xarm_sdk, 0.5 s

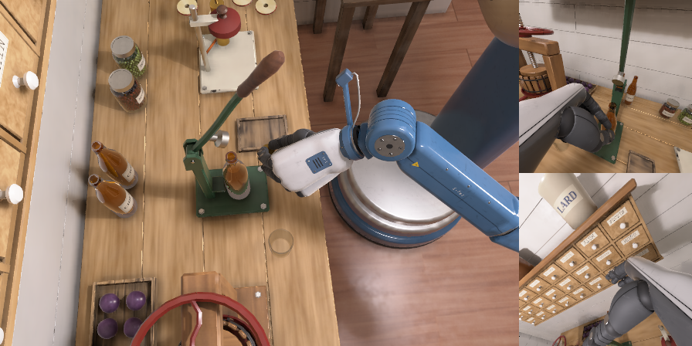R 666 -108 778, 22 92 -33, 95 -28 -14, 136, tips 21 -15 175, 30 148 177, 6 149 178, -18 150 173, -40 147 146. L 596 252 230, 39 -51 -77, -80 -60 0, 0, tips 21 -52 177, 23 -77 178, 9 -64 92, -14 -60 82, -31 -59 74. Camera 618 624 1046, 1 -36 -93, -100 8 -4
right.set_servo_cartesian([666.0, -108.4, 778.1, -156.5, -68.9, 51.7])
right.set_gripper_position(850)
right.move_thumb(21.2, -15.5, 175.3)
right.move_index(29.9, 148.4, 177.0)
right.move_middle(5.6, 149.1, 178.0)
right.move_ring(-17.8, 149.7, 172.7)
right.move_little(-39.9, 147.0, 145.9)
left.set_servo_cartesian([596.1, 251.8, 230.0, -179.8, -39.8, -53.0])
left.set_gripper_position(0)
left.move_thumb(21.2, -52.0, 176.7)
left.move_index(23.5, -76.7, 178.2)
left.move_middle(8.9, -63.6, 92.2)
left.move_ring(-14.2, -60.0, 82.2)
left.move_little(-31.1, -58.8, 74.5)

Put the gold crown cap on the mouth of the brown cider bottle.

right.set_servo_cartesian([666.1, -107.8, 778.0, -156.6, -68.9, 51.8])
left.set_servo_cartesian([635.0, 285.0, 268.0, -179.9, -39.8, -54.9])
left.move_thumb(21.2, -56.5, 175.7)
left.move_index(23.5, -72.2, 177.2)
left.move_middle(8.9, -62.6, 93.2)
left.move_ring(-14.7, -59.5, 83.1)
left.move_little(-30.3, -58.6, 74.8)
